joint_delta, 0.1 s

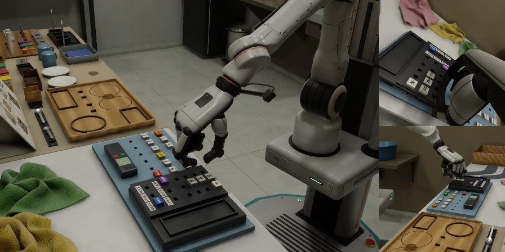R joints -4 -4 119 -30 36 23, 598 20 76, 0 0 -100, 97 -24 0, 6, tips 25 46 155, 26 87 157, 9 61 98, -14 59 85, -31 57 77. Torso joints 324. Camera 1193 679 655, -57 -67 -47, -77 64 2

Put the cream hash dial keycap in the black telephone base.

R572496504584477380501t500500500i500500500m500500507r500500506l500500504
